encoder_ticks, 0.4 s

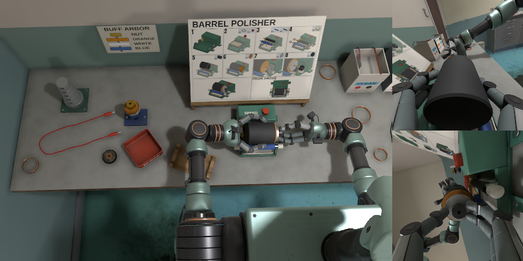R joints 14 6 57 95 -93 81, 469 -55 99, 0 100 0, -17 0 -98, 30, tips 0 -24 145, 12 23 146, -12 23 146. L joints 7 0 79 76 -85 -21, 469 14 100, 8 -97 -25, -96 0 -29, 66, tips 0 44 145, 12 -40 146, -12 -40 146. Torso joints 821. Base. Camera 29 243 1256, 37 0 -93, -3 -100 -1
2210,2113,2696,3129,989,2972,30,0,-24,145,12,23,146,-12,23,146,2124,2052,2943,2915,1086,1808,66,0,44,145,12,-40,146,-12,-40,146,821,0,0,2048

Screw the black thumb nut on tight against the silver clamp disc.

2208,2113,2700,3127,987,2429,31,0,-24,145,12,23,146,-12,24,146,2124,2052,2944,2917,1086,1808,51,0,10,137,12,-12,140,-12,-11,140,821,0,0,2048
